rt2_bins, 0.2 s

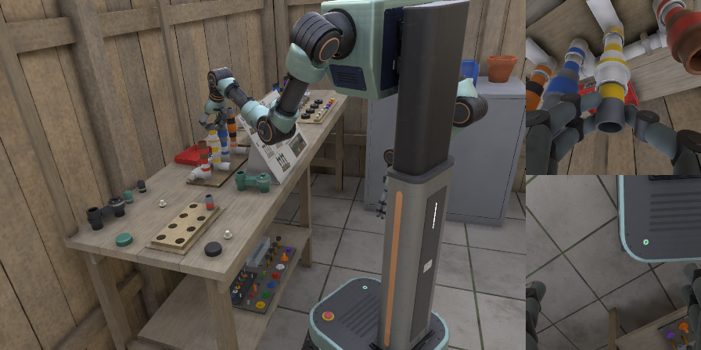R 120 -236 619, 0 0 -100, 0 100 0, 126, tips 0 -75 146, 12 74 147, -12 74 147. L 655 240 982, 48 0 -87, 0 100 0, 16, tips 0 16 143, 12 -18 146, -12 -17 146. Base. Camera -625 957 1451, 72 -54 -43, -63 -78 -8

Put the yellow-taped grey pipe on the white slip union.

0 128 128 128 128 128 128 0 128 128 128 128 128 128 128 128 128 128 128 130 128 128 128 251 128 128 128 128 128 128 128 128 128 128 128 128
